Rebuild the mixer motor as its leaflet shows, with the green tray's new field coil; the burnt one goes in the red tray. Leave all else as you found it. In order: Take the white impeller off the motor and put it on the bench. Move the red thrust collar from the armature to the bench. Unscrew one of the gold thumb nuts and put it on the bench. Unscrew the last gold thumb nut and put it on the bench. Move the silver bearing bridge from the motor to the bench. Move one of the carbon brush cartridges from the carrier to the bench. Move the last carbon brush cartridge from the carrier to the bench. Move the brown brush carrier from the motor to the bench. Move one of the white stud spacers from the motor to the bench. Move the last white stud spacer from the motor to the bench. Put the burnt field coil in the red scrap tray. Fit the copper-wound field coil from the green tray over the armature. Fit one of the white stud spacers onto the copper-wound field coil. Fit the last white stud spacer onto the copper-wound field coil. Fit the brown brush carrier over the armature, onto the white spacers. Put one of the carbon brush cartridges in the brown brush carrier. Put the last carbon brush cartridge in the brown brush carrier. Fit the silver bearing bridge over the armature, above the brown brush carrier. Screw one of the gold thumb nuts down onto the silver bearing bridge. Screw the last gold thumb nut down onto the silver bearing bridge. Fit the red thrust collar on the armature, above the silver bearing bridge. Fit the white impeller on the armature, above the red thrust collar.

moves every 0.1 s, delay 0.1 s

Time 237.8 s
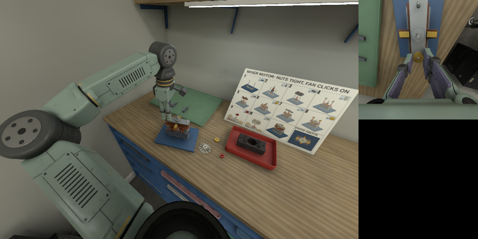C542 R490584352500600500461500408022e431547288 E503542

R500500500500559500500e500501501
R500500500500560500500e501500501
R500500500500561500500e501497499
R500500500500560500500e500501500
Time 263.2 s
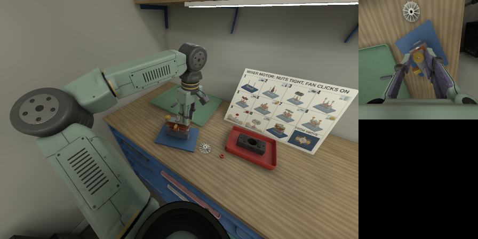C542 R512584345500600499435500424031e440539294 E503542

R500499500500440500500e499504501
R500500500500440499500e500499499
R500500500500440500500e500499499
R499500500500440500500e500502501
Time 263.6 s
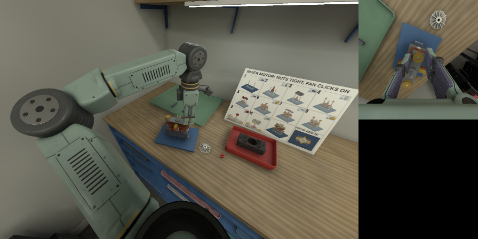C542 R512584345500600500518500402031e439539294 E503542

R500500500500440500500e500499499
R500500500500441500500e499499499
R500500500500440500500e499501500
R500500500500439500500e500500500
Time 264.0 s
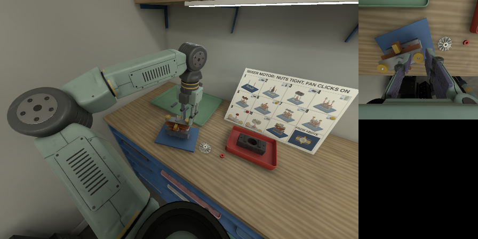C542 R512584345500600500587500451031e439538294 E503542

R500500500500440500500e500502501
R500500500500440500500e500499499
R500500500500439500500e500497498
R500500499500439500500e499502501
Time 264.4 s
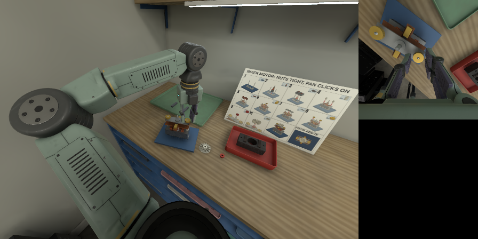C542 R512584345500600500592500538031e439538294 E503542

R500500499500441500500e499503502
R500500500500440500500e500499500
R500500500500440500500
R500500500500444500500e504485492
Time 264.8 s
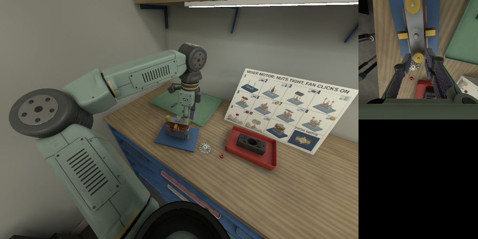C542 R512584345500600500528500596031e439539294 E503542

R500499500500465500500
R500500500500487500500
hold
hold
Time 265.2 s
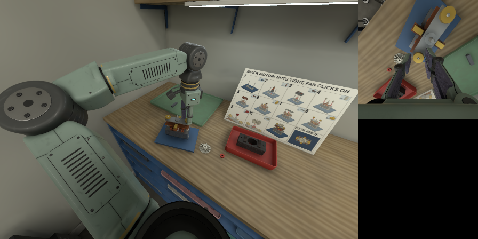C542 R512584345500600500473500596031e440534291 E503542

R500500500500502500482
R500500500500507500500e498507504
R500500500500526500500
R500500500500546500500
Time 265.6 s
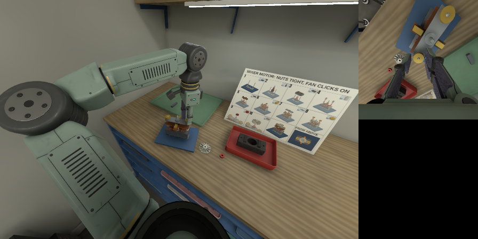C542 R512584345500600500477500597031e440535292 E503542

R500500500500557500500
R500500501500560500500e498527515
R500501501500559500500e500519511
R500501500500560500500e501510506
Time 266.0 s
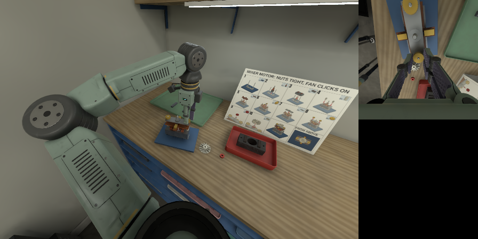C542 R512584345500600500552500586023e439545297 E503542

R500501500500560500500e500502501
R500501500500561500500e500502501
R500501500500560500500e500500500
R500501499500560500500e500496498
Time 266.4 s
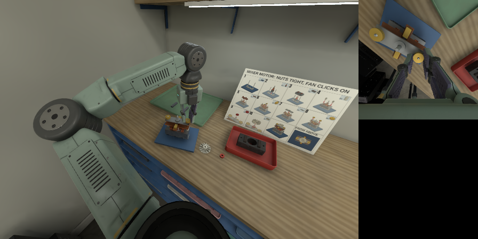C542 R512584345500600500599500513022e439548299 E503542

R500501499500560500500e500500500
R500501500500561500500e500498499
R500501500500561501500e501501501
R500501500500561501500e500500500
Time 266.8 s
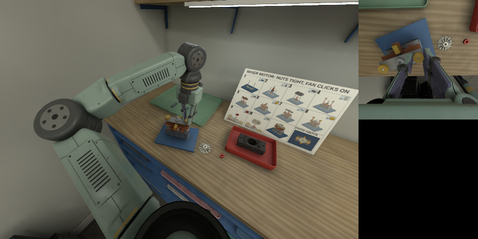C542 R512584345500600500573500431022e439547298 E503542

R500501500500560500500e500500500
R500501500500560500500e499501500
R500501500500559500500e500500500
R500501500500561500500e500502501
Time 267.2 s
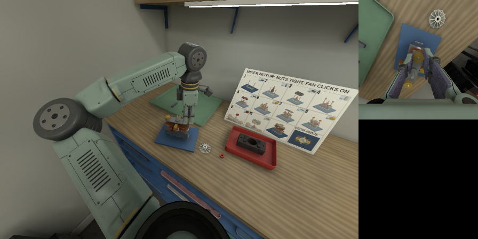C542 R512584346500600500492500400022e439547299 E503542

R500501500500560500500e501499500
R500501500500560500500e500502501
R500501500500560500500e500502501
R500501500500559500500e500498499
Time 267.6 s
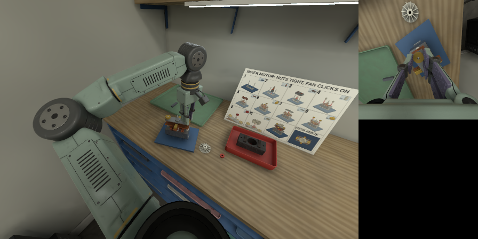C542 R512584345500600500416500445022e439548299 E503542

R500501500500560500500e500502501
R500501500500560500500e500500500
R500501500500561500500e500504502
R500501500500555500500
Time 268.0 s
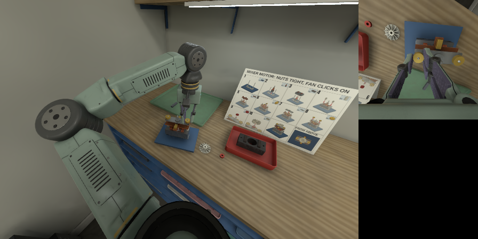C542 R512584345500600500405500531022e439548299 E503542

R500501500500534500500
R500501500500513500500
hold
hold
